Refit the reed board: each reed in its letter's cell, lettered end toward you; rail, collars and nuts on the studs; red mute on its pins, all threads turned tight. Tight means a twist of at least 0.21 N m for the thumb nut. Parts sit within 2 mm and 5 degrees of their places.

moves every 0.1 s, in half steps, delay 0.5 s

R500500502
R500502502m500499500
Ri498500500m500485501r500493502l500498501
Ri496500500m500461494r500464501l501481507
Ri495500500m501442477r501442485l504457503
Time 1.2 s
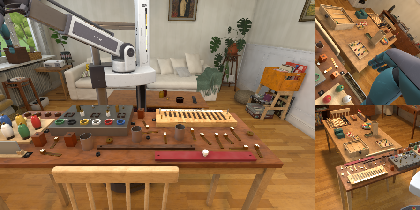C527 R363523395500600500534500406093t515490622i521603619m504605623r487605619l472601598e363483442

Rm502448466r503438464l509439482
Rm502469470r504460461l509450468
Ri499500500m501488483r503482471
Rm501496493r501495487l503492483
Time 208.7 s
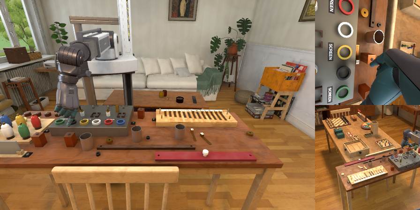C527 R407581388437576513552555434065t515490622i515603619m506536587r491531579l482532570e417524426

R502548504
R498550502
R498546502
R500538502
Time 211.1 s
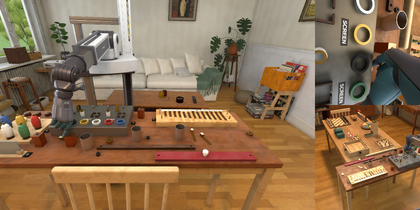C527 R397597390437576513553555435065t515490622i515603618m506536587r491531579l482532570e409537428

R498466500t500506500i500495502
R498458500498498496500t500509500i500492503
R500458500499494492500t500511500i500490503
R498462498497486486500t500511500i500489503
R497470494498478480500t500511500i500489502
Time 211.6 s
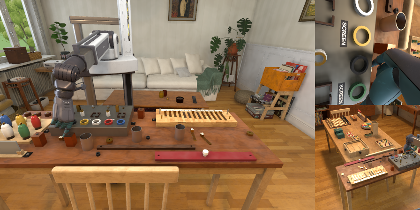C527 R397597390437576513553555435065t515490622i515603619m506536587r491531579l482532570e409537428

R495482494498474478500t500510500i500489501
R497492494498474476500t500509500i500489501
R497498494498474474500i500489500
R495498492500474474500t500505500i500489500
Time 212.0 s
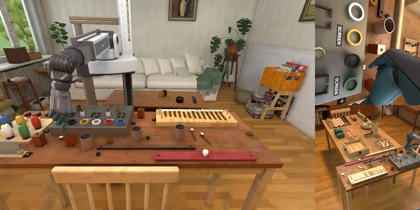C527 R398588390440579510557552436050t515501622i515594621m506536587r491531579l482532570e408530429

R495500492502474474500t500505500
R497500492504474474500t500506500i500495500
R497500492504474474500t500507500i500497500
R497500490504476474500t500508500
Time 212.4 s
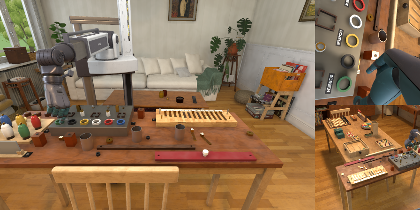C527 R398584388453588498576539448031t515512622i516580623m506536587r491531579l482532570e399526429

R497502490506474474500t500500499i500496499
R495506492508474475500t500505498i500491499m500499498r500499497l501500499
R497516490510474475500t500502500i499500500m500500501r500500499l500500501
R497526492510476477500t500505499i499500500m499500500l501500500
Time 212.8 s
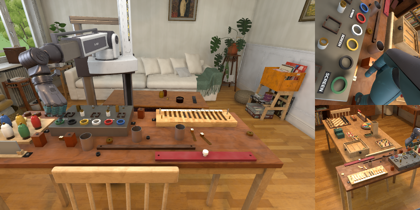C527 R398584385472596493591524466020t515519622i516571623m506536587r491531579l482532570e389526425

R497534492509482483500t501510498i501494499m500499497r500499497l501500498
R498540496507488489500t500501500i500503500m500501500r501500500l500501501
R498542498504492494500m500500501r500501500
R500538502r500501501
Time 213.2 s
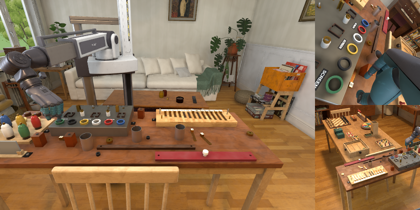C527 R399585383491599494599508485011t515524621i516564622m506536586r491531578l482532570e379529417

R500522502m500500501
hold
hold
R504518502
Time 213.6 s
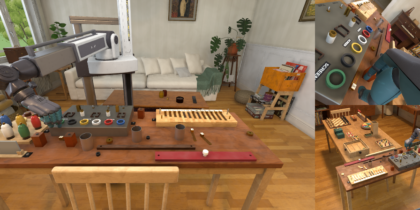C527 R399593381503600500600497498006t516530621i516565622m506536585r492531577l482532569e373537407

R506534502500502500500
R506540502
R502536502
R500522504
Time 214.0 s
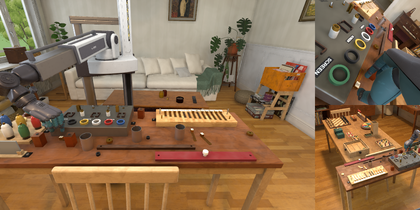C527 R399597381503600500600497499011t515527622i515569623m506536587r491532578l482533570e373542406

hold
R500500502
Rt500503500i500499500
Rt500505500i500498500
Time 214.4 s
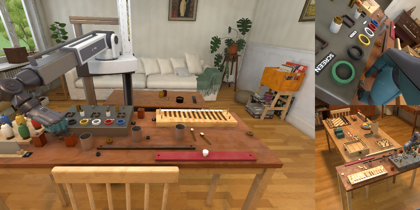C527 R400603381503600500600497498011t515527622i515569623m506536587r491532578l482533570e373547406

hold
Rt500504500i500497500
Rt499503500i500497500
Rt499503501i500497500
Rt500503500i501496499
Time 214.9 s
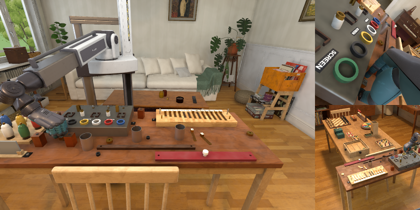C527 R400605382503600500600497498011t515527622i515569623m506536587r491532578l482533570e374549406

Rt500504500i501495499
Rt500504500i500498500
Rt500501499i499504500
Rt501506497i500498499m500499498r500499498l501499499
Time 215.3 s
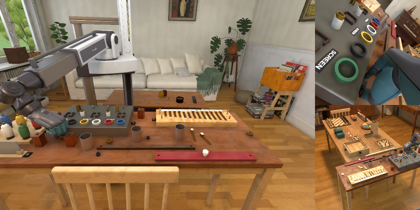C527 R400605382503600500600497498004t515532622i515566623m506536587r491532578l482533570e374549406

Rt502511495i502490498m500498496r500499496l501499496
Rt502515495i502485497m500498496l502499496
Rm500498496r500499496l502500496
Rm500498496r500499496l502500496
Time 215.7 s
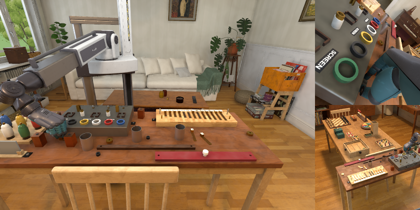C527 R400605382503600500600497498000t515535622i516563622m506536587r491532578l482533570e374549406

Rt501515495m500498496r500499496l501499496
Rm500499496r500499496l501499496
R498486502t502515494m501499496r500499496l500499496
R498460502m501499496r500499496l501500496
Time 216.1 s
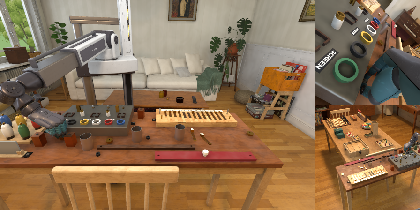C527 R400605381503600500600497498000t515538621i516563622m506535584r491531576l482532567e374549406

R512434505498504500500m500499496r500499496
R531418513498510500500m500499496r500499496l500500498
R562432525498520498500
R595466538496530498500m500500496r500500496
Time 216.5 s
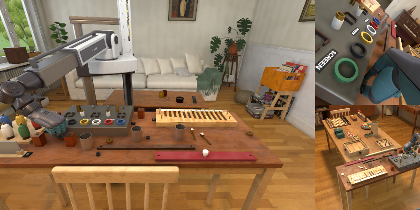C527 R400605382503600500600497498000t515538622i516562622m506533580r492530572l483531562e374549406

R617492546494536499500
R624500549494540499500
R625502547494540498500m500501498r500501497l501501500
R625502547494540498500
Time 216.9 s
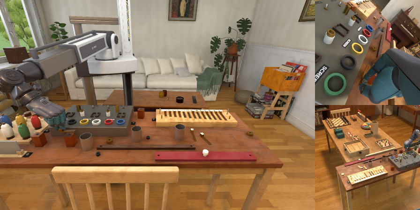C527 R403592383503600499600497494000t515538622i516562622m507532575r492528568l484531558e376538409

R625502545494540499500
R627502543494540501500
R627500541496538502500
R627500539496538500500
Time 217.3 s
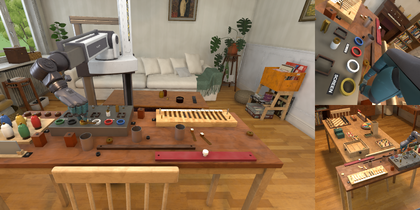C527 R426588391503600496595496470000t515538622i516562622m507532572r492528565l483530557e397534427

R627500541494538499500
R627502545494538501500
R624502549494540501500
R622500552494540499500
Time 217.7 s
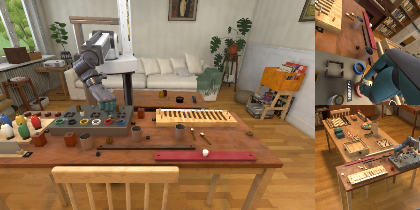C527 R453588400500600492582495443000t515538622i516562622m507533570r492529564l483531556e421534446

R620500554494540499500
R620500554494540501500
R620500552494540501500
R620500550496540502500
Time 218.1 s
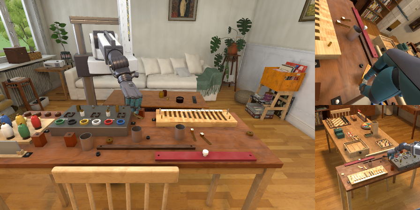C527 R480588409496599489563494423000t515538622i516562622m507533570r492529564l483531556e448534460

R618502548498538504500
R617502546498536504500
R591512536498530502500
R548532520498516500500
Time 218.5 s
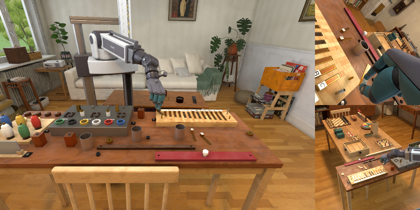C527 R506588421491599487538491408000t515538622i516562622m507533570r492529564l483531556e477535473

R513536507500506500500
hold
R498504502
hold
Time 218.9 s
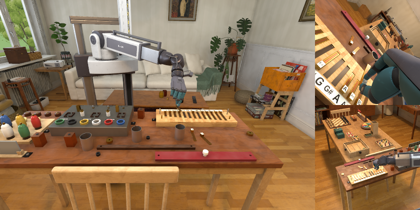C527 R532588432484598488511489401000t515538622i516562622m507533570r492529564l483531556e510537481

hold
R496512500508502497500
R496524500514504495500
R496524500
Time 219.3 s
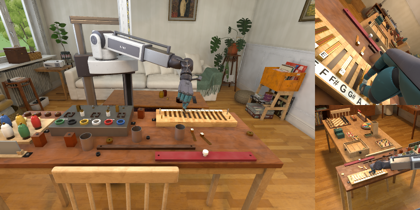C527 R538593434483598488503488401000t515538622i516562622m507533570r492529564l483531556e519542483

R498516502504500500500
R501510506
R503506508502500496500
R496506504506500482500
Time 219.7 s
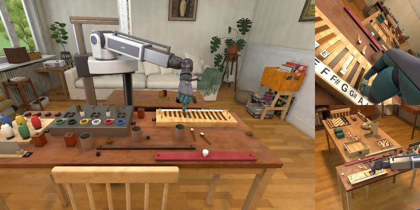C527 R538595434484598492502492400000t515538622i516562622m507533570r492529564l483531556e518542482

R488506499511500469500
R488506499508500475500
R492504499503500486500t501512495i501491498r500500499
R496504500t500504499i500497500l500500501
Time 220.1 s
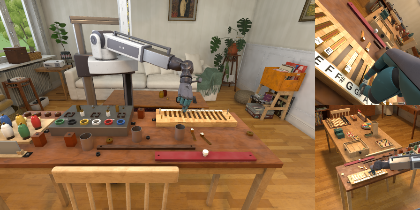C527 R539598435484599496501496400000t515538622i516562622m507533570r492529564l483531556e519543480

Rt500499500i500501500r499500500l499500500
Rr499500500l501500500
Ri500501500r500500499l501500500
Rt500500499i500501500r501500500l501500500
